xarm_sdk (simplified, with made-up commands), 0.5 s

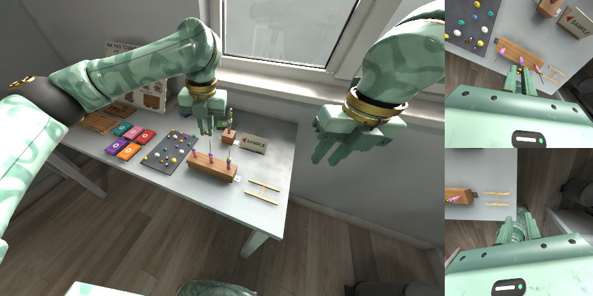R 439 -188 212, 0 0 -100, 0 -100 0, 26. L 526 104 183, 1 0 -100, 0 -100 0, 12. Base. Camera 205 11 475, 66 9 -74, 14 -99 0
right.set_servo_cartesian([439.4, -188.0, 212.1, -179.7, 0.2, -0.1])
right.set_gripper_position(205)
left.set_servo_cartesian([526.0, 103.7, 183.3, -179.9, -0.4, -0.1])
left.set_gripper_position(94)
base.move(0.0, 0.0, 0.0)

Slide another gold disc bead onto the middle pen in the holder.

right.set_servo_cartesian([439.6, -187.8, 212.1, -179.7, 0.2, -0.1])
left.set_servo_cartesian([520.5, 94.5, 178.4, -180.2, -0.5, 0.0])
left.set_gripper_position(71)
